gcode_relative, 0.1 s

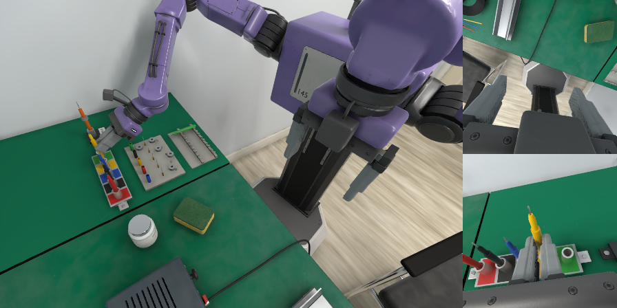R 612 -385 97, 84 -15 -52, -17 -98 0, 10. L 431 137 340, 0 0 -100, 0 -100 0, 94. Base. Camera 692 182 600, -51 -44 -74, -71 70 7

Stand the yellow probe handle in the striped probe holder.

T1 G91 G1 X0.3 Y-0.4 Z0.1 A0.0 B0.0 C0.0 S6.8
